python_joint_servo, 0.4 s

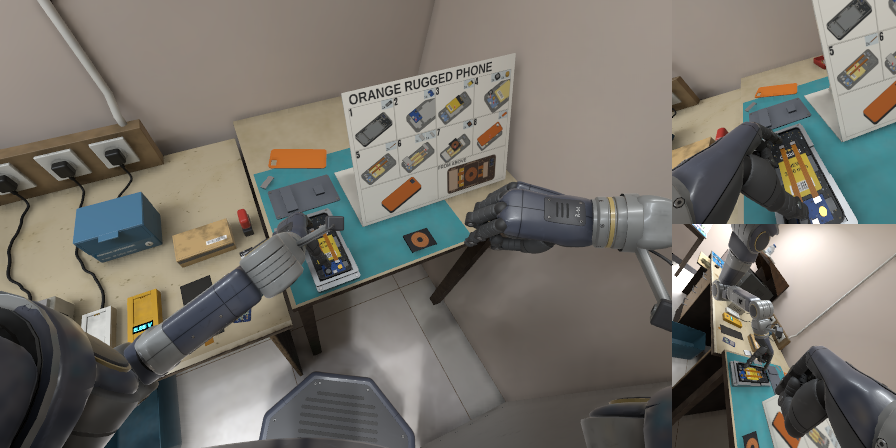R joints 92 69 -81 119 124 -67 -64, 350 -172 222, 23 40 -89, 11 90 43, 0, tips 21 44 80, 17 48 124, 6 43 74, -10 40 66, -22 39 60. L joints 68 25 -109 121 -8 -81 86, 424 82 44, 21 -37 -91, -88 -48 0, 65, tips 15 8 124, 15 -101 125, 6 -44 74, -10 -41 65, -22 -39 59. Torso joints 554. Base. Head 6 56. Camera 103 7 603, 55 6 -83, 11 -99 0
right.servo_j([1.608, 1.201, -1.407, 2.084, 2.165, -1.163, -1.111])
right.gripper.move(0.000)
right.move_thumb(0.021, 0.044, 0.080)
right.move_index(0.017, 0.048, 0.124)
right.move_middle(0.006, 0.043, 0.074)
right.move_ring(-0.010, 0.040, 0.066)
right.move_little(-0.022, 0.039, 0.060)
left.servo_j([1.181, 0.438, -1.909, 2.106, -0.148, -1.416, 1.508])
left.gripper.move(0.065)
left.move_thumb(0.015, 0.008, 0.124)
left.move_index(0.015, -0.101, 0.125)
left.move_middle(0.006, -0.044, 0.074)
left.move_ring(-0.010, -0.041, 0.065)
left.move_little(-0.022, -0.039, 0.059)
torso.move(0.554)
base.move(0.000, 0.000, 0.000)
head.move(0.106, 0.979)

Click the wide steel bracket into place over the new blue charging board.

right.move_thumb(0.021, 0.044, 0.081)
right.move_middle(0.006, 0.043, 0.075)
left.servo_j([1.334, 0.551, -1.927, 2.144, -0.008, -1.343, 1.457])
left.gripper.move(0.034)
left.move_thumb(0.016, -0.016, 0.124)
left.move_index(0.015, -0.077, 0.125)
left.move_middle(0.006, -0.043, 0.074)
left.move_ring(-0.010, -0.041, 0.066)
left.move_little(-0.022, -0.039, 0.060)
head.move(0.103, 0.977)
